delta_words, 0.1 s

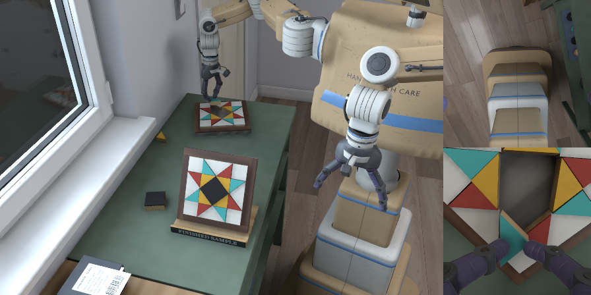R -61 828 1429, 0 100 0, -65 0 -76, 12, tips 0 -15 145, 0 13 146. L 268 658 687, 0 100 0, -85 0 52, 126, tips 0 75 146, 0 -74 147. Base. Camera 1730, -2 60 80, 100 3 0

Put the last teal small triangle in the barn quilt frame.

R right 4 down 2 away 2 cw 1 close 12t500515493i500478489 L up 1 B500500500
